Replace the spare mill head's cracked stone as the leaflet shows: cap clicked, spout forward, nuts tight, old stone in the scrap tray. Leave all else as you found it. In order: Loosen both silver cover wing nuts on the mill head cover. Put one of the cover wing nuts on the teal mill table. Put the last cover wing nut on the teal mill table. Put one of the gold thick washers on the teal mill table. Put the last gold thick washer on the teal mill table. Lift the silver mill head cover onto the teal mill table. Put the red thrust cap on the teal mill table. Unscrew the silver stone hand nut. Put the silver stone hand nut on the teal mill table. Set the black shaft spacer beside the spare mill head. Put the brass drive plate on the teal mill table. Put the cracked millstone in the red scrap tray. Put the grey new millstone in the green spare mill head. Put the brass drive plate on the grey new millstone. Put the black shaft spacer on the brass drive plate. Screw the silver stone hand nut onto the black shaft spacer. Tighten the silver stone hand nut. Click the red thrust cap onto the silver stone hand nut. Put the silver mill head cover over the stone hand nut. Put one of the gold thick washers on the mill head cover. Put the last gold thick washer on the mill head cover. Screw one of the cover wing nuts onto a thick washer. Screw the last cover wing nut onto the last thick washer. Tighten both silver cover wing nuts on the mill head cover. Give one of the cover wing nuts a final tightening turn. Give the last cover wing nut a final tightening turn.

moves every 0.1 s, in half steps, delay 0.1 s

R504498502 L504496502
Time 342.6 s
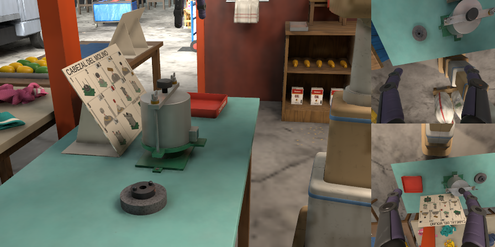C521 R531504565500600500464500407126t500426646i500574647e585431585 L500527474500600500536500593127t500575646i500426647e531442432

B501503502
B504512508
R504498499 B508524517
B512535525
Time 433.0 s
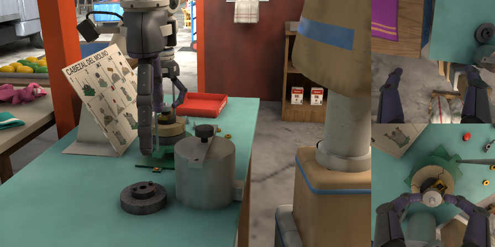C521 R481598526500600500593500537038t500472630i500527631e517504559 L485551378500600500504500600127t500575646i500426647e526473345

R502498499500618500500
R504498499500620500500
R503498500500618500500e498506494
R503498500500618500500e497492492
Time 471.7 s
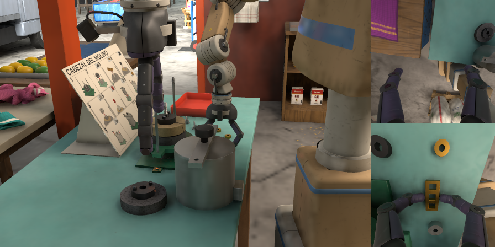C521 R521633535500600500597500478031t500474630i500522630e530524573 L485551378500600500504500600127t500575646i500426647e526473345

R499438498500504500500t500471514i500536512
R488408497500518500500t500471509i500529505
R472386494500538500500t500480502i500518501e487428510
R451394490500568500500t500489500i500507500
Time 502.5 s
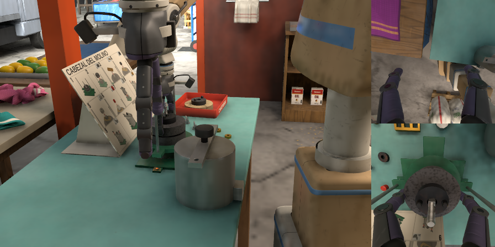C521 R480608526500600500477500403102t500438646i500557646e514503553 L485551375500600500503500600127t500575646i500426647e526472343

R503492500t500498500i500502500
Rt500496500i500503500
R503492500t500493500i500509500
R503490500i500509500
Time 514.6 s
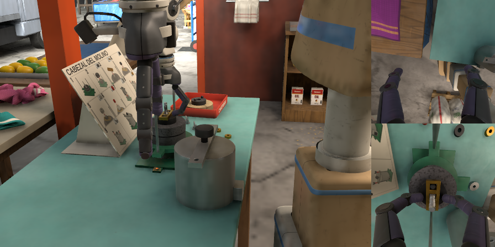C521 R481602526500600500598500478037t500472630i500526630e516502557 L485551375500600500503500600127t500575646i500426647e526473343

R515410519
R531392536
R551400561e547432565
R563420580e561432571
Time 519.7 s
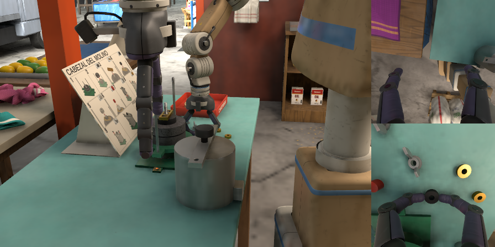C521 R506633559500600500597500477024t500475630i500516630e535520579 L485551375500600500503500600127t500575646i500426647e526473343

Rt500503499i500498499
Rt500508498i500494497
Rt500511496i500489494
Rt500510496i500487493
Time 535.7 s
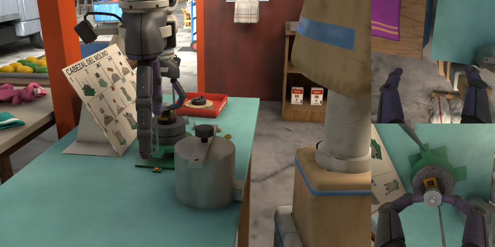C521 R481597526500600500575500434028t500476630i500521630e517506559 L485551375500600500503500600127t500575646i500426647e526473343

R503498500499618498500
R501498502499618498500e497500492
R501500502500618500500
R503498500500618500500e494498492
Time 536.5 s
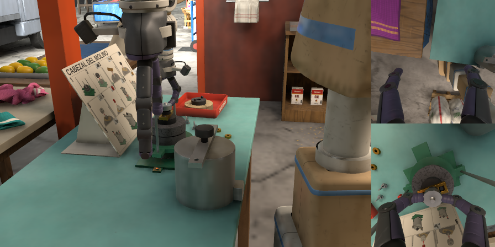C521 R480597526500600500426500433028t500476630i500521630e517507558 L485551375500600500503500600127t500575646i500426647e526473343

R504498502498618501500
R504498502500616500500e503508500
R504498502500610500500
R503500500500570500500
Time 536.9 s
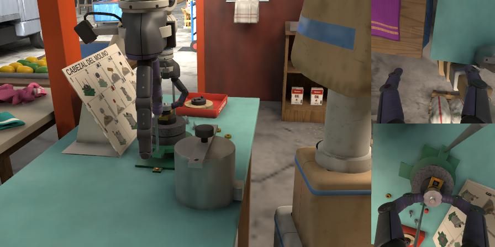C521 R480597526500600500401500510028t500476630i500521630e517508559 L485551375500600500503500600127t500575646i500426647e526472343

R503498500500528500500
R503498500
hold
hold
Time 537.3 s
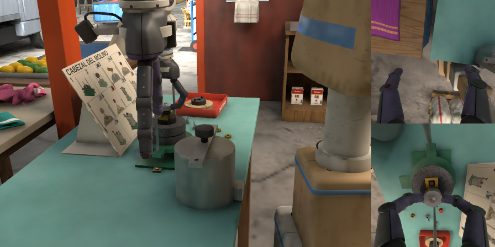C521 R480598526500600500405501531028t500476630i500521630e517509559 L485551375500600500503500600127t500575646i500426647e526473343

hold
R503500500501490502500t500503499i500495499
R503500500501476502500t500501500i500499500
R503498500500438500500t500498500i500502500
R503498500500402500500t500496500i500504500e495482494
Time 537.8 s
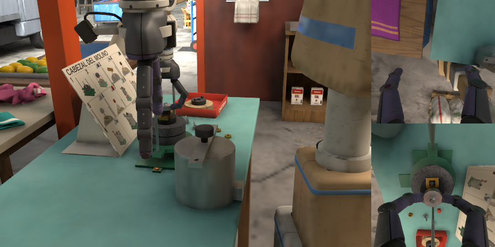C521 R480598526500600500402500519030t500476630i500522630e517508559 L485551375500600500503500600127t500575646i500426647e526473343

R502498499498386501500t500496500
R503498500500380500500
R503498500500380500500i500502500
R504496499500380500500t500501500e494478489
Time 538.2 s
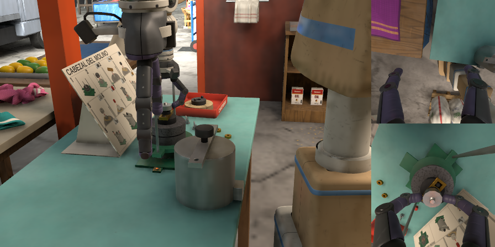C521 R480598526500600500413500451037t500472630i500525630e516505558 L485551375500600500503500600127t500575646i500426647e526473343

R503496500500380500500t500501500
R503496500500378500500
R503498500500382500500
R504498499500380500500e492474483
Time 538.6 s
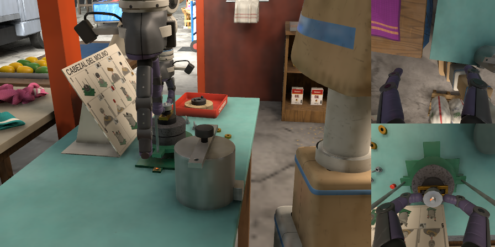C521 R480598526500600500492500400038t500472630i500527630e516500557 L485551375500600500503500600127t500575646i500426647e526473343

R506498501500382500500
R504496502500380500500
R504496502500380500500e497490492
R501496502500382500500e498504497
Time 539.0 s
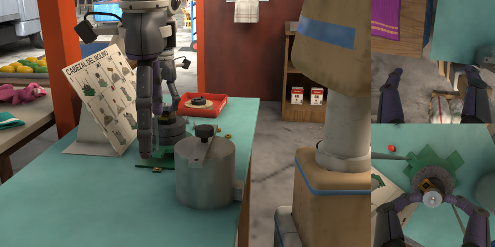C521 R481598526500600500562500421038t500472630i500527630e515496555 L485551375500600500503500600127t500575646i500426647e526473343

R503498500500382500500
R504498502500378500500e498500497
R504498502500380500500e497502500
R504498502500382500500
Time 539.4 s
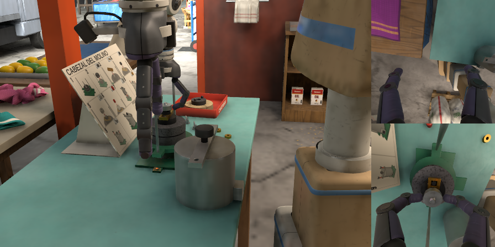C521 R481598526500600500600500506038t500472630i500527630e515495555 L485551375500600500503500600127t500575646i500426647e526473343

R501498502500380500500e498506497
R501496502498382501500
R502498503498380501500e501508502
R501496502500380500500
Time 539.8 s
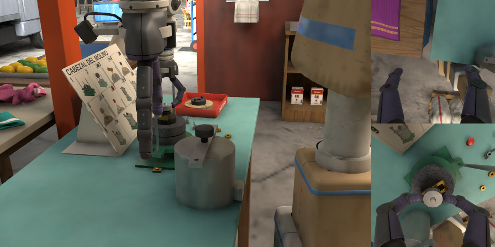C521 R481598526500600500561500579038t500472630i500527630e515495555 L485551375500600500503500600127t500575646i500426647e526473343

R503498500500380500500e496502495
R500496500500380500500e496504498
R501498502500380500500
R503500500500386500500
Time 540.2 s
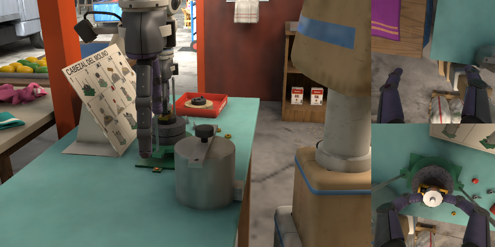C521 R480598526500600500481500598038t500472630i500527630e515495554 L485551375500600500503500600127t500575646i500426647e526473343

R503496500498426501500
R501496502498470501500
hold
hold
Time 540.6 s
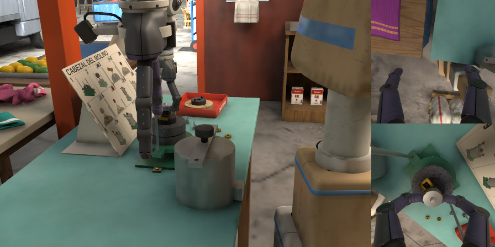C521 R480598526500600500441500580038t500472630i500527630e515493554 L485551375500600500503500600127t500575646i500426647e526473343

Rt500505500i500495500
hold
Rt500504500i500495500
Rt500498500i500495500
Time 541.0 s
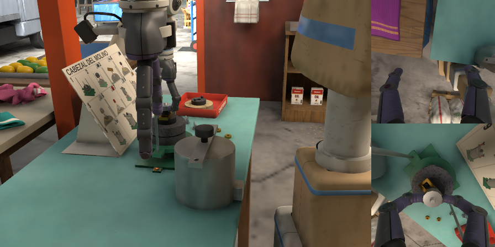C521 R480598526500600500441500581031t500475630i500522631e515493554 L485551375500600500503500600127t500575646i500426647e526473343

Rt500500499i500497499
Rt500504498i500493497
Rt500508497i500490495
Ri500489495
R503498500500504500500t500509497i500488495
R504498502500530500500
R504498502500562500500
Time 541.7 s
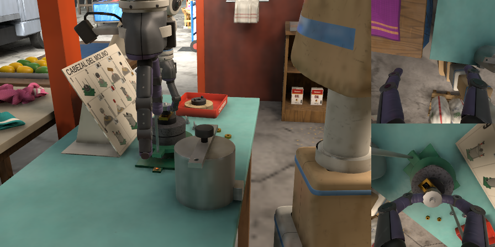C521 R480598526500600500447500585028t500477630i500521630e515494554 L485551375500600500503500600127t500575646i500426647e526473343

R504498502500592500500
R504498502500610500500
R506498501500620500500
R506498501502622499500
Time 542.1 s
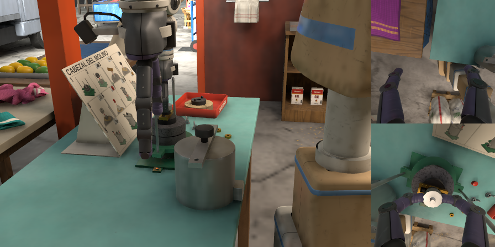C521 R481598526500600499518501598028t500477630i500521630e516498557 L485551375500600500503500600127t500575646i500426647e526473343

R504498499502620499500
R504498499500620500500
R504498499500620500500
R504498499500620500500
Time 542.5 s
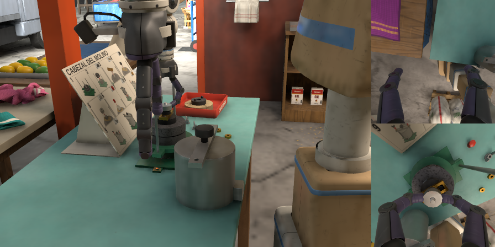C521 R481598526500600500587500550028t500477630i500521630e516503558 L485551375500600500503500600127t500575646i500426647e526473343

R504498499500618500500
R503498500500618500500
R503498500502620499500e499508493
R502498499502618499500e498500491
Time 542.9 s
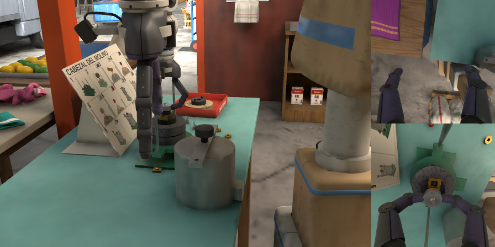C521 R481598526500600500595500468028t500477630i500521630e517506559 L485551375500600500503500600127t500575646i500426647e526472343

R502498499500620500500e497498492
R502498499500620500500
R502498499500620500500e497498492
R502498499500620500500
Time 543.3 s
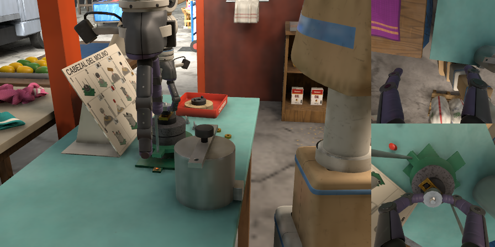C521 R481598526500600500547500412028t500477630i500521630e517507559 L485551375500600500503500600127t500575646i500426647e526472343

R503498500500620500500e495498494
R501498502500620500500
R501498502500618500500e499496496
R501498502500622500500
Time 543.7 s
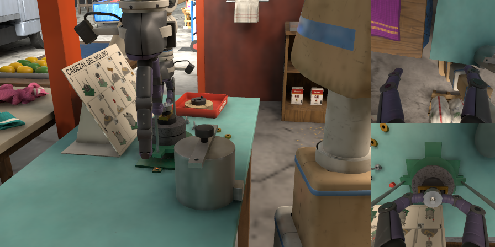C521 R481598526500600500464500407028t500477630i500521630e517507559 L485551375500600500503500600127t500575646i500426647e526473343

R501498502500620500500e499500496
R501498502500620500500e499502496
R501498502500620500500e500496497
R502498503500620500500
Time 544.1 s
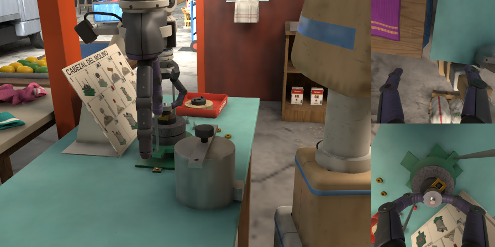C521 R480598526500600500406500466028t500477630i500521630e517507558 L485551375500600500503500600127t500575646i500426647e526473343

R502498503500622500500
R502498503500614500500e502514499
R504498502500572500500
hold
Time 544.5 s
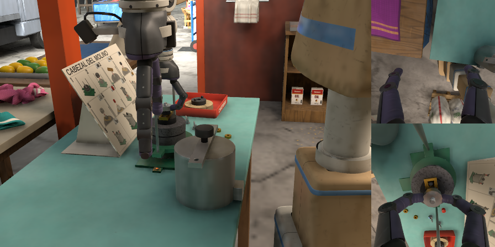C521 R480598526500600500411500545028t500477630i500521630e517509559 L485551375500600500503500600127t500575646i500426647e526473343

hold
hold
R503498500500490500500t500504498i500493497
R503498500500474500500t500499500i500499500
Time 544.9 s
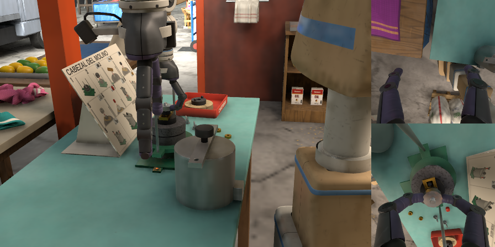C521 R480598526500600500413500549028t500477630i500521630e517509559 L485551375500600500503500600127t500575646i500426647e526473343

R503498500500436500500t500498500i500502500
R503498500500400500500t500496500i500504500
R503498500498378501500i500504500
R502496499498376501500t500498500e494476492
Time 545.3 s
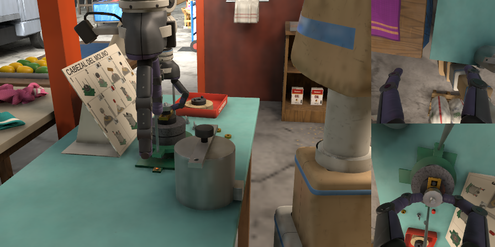C521 R480598526500600500400500499035t500473630i500525631e517507558 L485551375500600500503500600127t500575646i500426647e526473343

R503496500500376500500i500502500
R504496499500376500500
R504498499500376500500t500501500
R503496500498376501500e491476489
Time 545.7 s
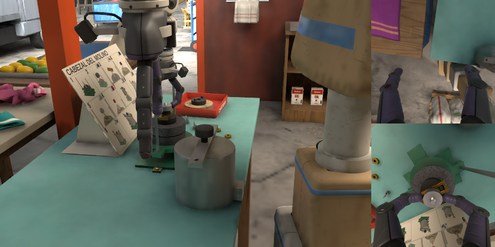C521 R481598526500600500438500422039t500472630i500527631e516503558 L485551375500600500503500600127t500575646i500426647e526473343

R503496500500374500500
R503496500500376500500
R504498499500378500500
R503498500498376501500
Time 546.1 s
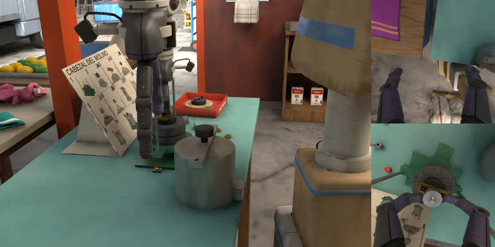C521 R481598526500600500533500406038t500473630i500527631e515497555 L485551375500600500503500600127t500575646i500426647e526473343

R504498502498378501500
R504498502500378500500e496498495
R504496502500376500500e499506498
R504498502500374500500
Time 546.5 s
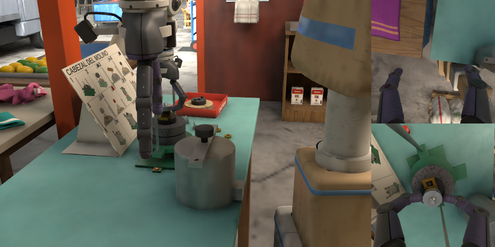C521 R481598526500600500594500465038t500473630i500527631e515496555 L485551375500600500503500600127t500575646i500426647e526473343

R502498503501376502500e498500497
R503496500500376500500e498506497
R504498502500376500500
R502498503500374500500e497504500
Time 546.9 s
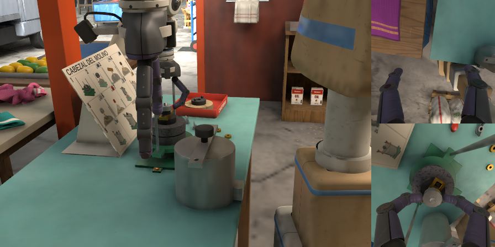C521 R481598526500600500586500551038t500473630i500527631e515495555 L485551375500600500503500600127t500575646i500426647e526472343

R501498502498376501500
R501498502498378501500e500506500
R501496502500376500500e498506497
R503498500500376500500
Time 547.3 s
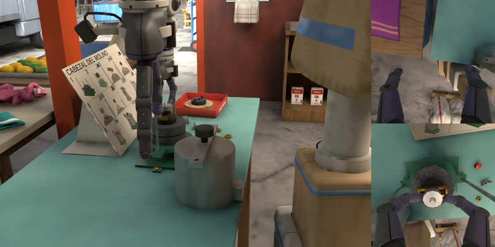C521 R481598526500600500526500597038t500473630i500527631e515495555 L485551375500600500503500600127t500575646i500426647e526473343

R501496502500374500500
R501496502500382500500
R501496502498428501500
R503498500498470501500
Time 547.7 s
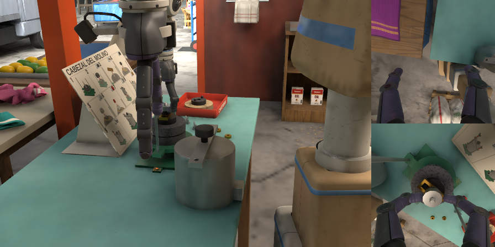C521 R480598526500600500443500582038t500473630i500527631e514493553 L485551375500600500503500600127t500575646i500426647e526473343

hold
hold
Rt500505500i500495500
hold
Rt500499500i500495500
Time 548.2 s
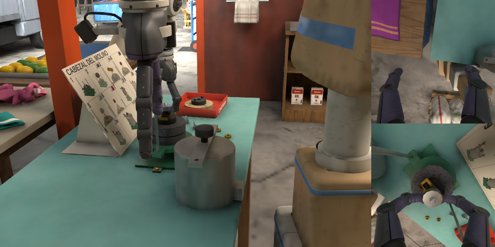C521 R480598526500600500441500581036t500474630i500526631e514492553 L485551375500600500503500600127t500575646i500426647e526473343

Rt500499499i500499499
Rt500502498i500495497
Rt500507498i500491496
R503498500500506500500t500505499i500494498
R503496500500530500500i500495499
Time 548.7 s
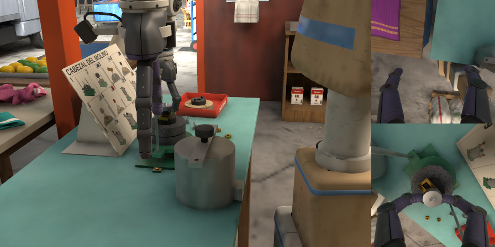C521 R480598526500600500441500581031t500475630i500522630e514493553 L485551375500600500503500600127t500575646i500426647e526473343

R503496500500562500500
R504498502500592500500
R504498502500610500500t500504499i500494498
R504498502500618500500t500505498i500492497
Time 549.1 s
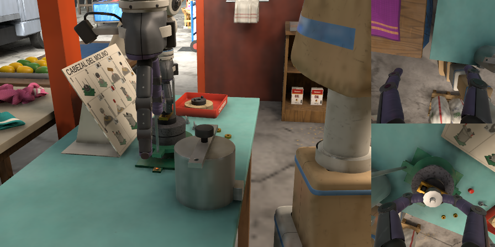C521 R481598526500600500497500600029t500476630i500522630e515496556 L485551375500600500503500600127t500575646i500426647e526473343

R504498502500620500500i500491497
R504498499502620499500t500506497i500490496
R504498499502622499500t500507497i500490495
R504498499500622500500t500508497i500489495
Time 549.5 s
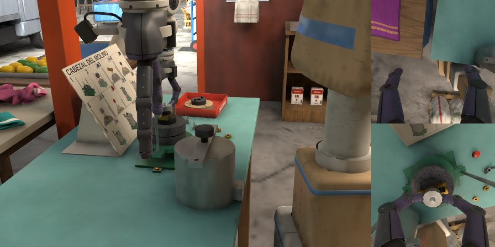C521 R481598526500600500566500575028t500476630i500521630e516500557 L485551375500600500503500600127t500575646i500426647e526473343

R503498500500620500500
R503498500500620500500
R503498500500620500500
R503498500500620500500
